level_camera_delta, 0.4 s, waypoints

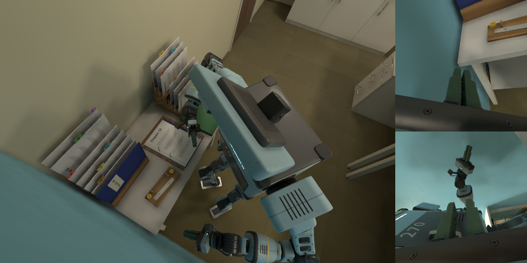R 42 952 447, 15 -2 -99, 0 100 -2, 17. L 10 1007 17, -88 44 17, 42 57 70, 4. Base. Camera 1126, 5 87 48, 100 -6 0

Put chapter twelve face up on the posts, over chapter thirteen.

R500500501500500500500 L499500501500500500503 B497508540
